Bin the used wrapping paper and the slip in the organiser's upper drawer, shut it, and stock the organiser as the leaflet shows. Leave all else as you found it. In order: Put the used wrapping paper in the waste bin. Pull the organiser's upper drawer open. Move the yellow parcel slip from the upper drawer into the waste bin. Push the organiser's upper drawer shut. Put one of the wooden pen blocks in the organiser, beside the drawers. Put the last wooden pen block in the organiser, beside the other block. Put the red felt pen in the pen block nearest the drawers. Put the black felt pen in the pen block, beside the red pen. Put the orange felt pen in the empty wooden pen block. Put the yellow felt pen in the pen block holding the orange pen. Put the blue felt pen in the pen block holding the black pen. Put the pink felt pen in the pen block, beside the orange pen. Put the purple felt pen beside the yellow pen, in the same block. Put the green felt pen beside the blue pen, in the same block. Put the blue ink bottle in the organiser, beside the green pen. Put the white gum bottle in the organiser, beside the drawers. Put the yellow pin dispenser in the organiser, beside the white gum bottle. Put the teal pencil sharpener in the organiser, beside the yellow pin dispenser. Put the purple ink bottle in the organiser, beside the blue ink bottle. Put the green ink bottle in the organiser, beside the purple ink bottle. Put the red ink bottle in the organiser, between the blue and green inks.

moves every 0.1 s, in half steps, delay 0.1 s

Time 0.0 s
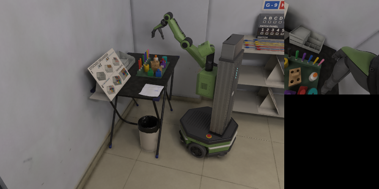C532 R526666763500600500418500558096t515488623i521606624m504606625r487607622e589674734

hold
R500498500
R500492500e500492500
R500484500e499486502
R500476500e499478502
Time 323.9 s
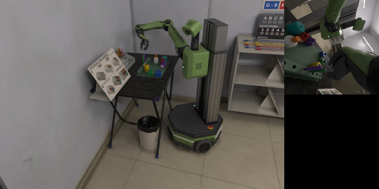C532 R491687748474577442579482441022t515528625i524565625m506565625r490540566e552647789

R505512496497494500500
hold
hold
hold
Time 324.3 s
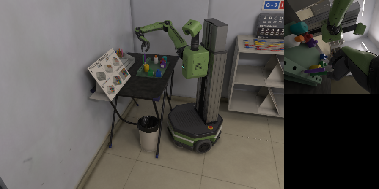C532 R493690747477575438583481447022t515528625i524565625m506565625r490540566e551648790

hold
R500514500501496498500t500497500i500503500m500504500
R498530499500494497500
R497538498498492499500
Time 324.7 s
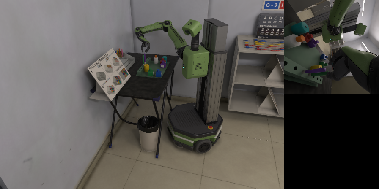C532 R493692747479576438583480448025t515527625i524567625m506567625r490540566e551648790

R497538500498490499500i500501500
R499532502500490500500
R500526500501492498500
R501514498
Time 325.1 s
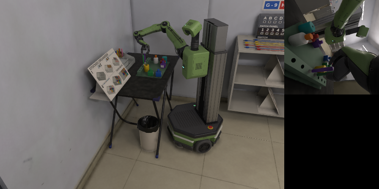C532 R493699747484575436586479454028t515525625i524569625m506569625r490540566e546649788

hold
R500500500
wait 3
Rt500506500i500495500m500496500
hold
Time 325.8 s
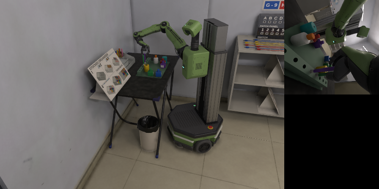C532 R493701747485575436587479455028t515525625i524568625m506569625r490540566e545649787

Rt500506500i500495500m500496500
Rt500505500i500495500m500496500
Rt500505500i500495500m500496500
Rt500505500i500495500m500496500
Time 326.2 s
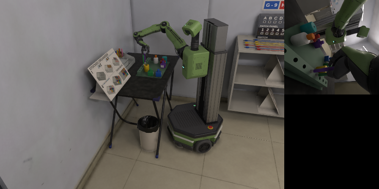C532 R493701747485575436587479455014t515533625i524561626m506563625r490540566e545649787

Rt500505500i500495500m500496500
Rt500500499m500501500
Rt500505498i499498499m500499499
Rt501510496i499497498m500496498r500500497
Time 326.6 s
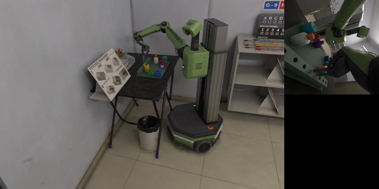C532 R493701747485575436587479455010t515534625i524558626m506562625r490540566e545649787

hold
Rt501507498m500497499r500500497
R500492500499502502500r500500497
R501478498499506502500i499496499
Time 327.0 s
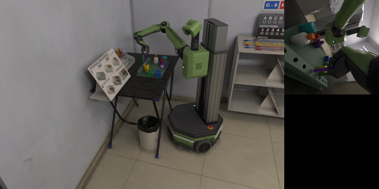C532 R493701747485575436587479455008t515536624i524558625m506561625r490540563e545649787

R503466500500510500500t501507498r500500497
R503460500500512500500r500501497
R503460500500512500500
R503464500500512500500t501508498r500501498
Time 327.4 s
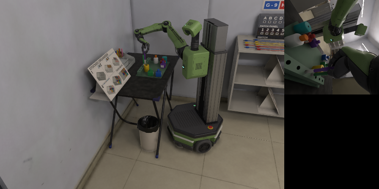C532 R493694747480575437583479448009t515536624i524558625m506561625r490541559e549649789

R501474498500508500500r500501498
Ri499495498m500497499
R500498500m500496499r500501499
hold
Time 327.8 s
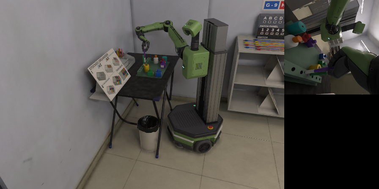C532 R493689746477575439581480444008t515536624i524558625m506561625r490542556e552649791

Rt501509497
hold
Rm500497498
hold
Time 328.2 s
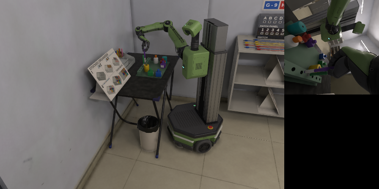C532 R493689747477575438581480445008t515536624i524558625m506560625r490543556e552649791

Rm500496498
R497490500502504501500t501514495i499492497m500494497
R492476501504510501500t502518494i498490497m499492497
R484464506509518501500t502518493
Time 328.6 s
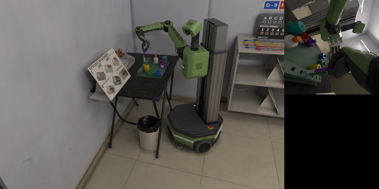C532 R492688747475576439580480443007t515537624i524558625m506560624r490543556e552649791

R474460509510526500500t502518493i498490496
R465464512511532498500
R459472513511534495500
R456476513511536495500
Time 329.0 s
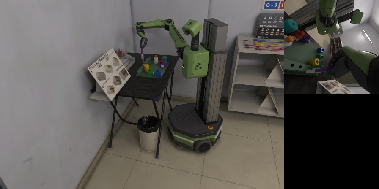C532 R486681749465580451567485427006t515538624i524558625m505560625r490543556e554645789

R454480516508536496500
R451482517508538496500
R451484517506538495500
R450486519505538496500
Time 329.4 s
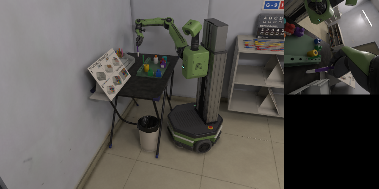C532 R476677754457584467544487411006t515538624i524558625m505560625r490543556e554641786

R450486519504536498500
R449486520504538498500
R448486522504538498500
R447488523504538498500
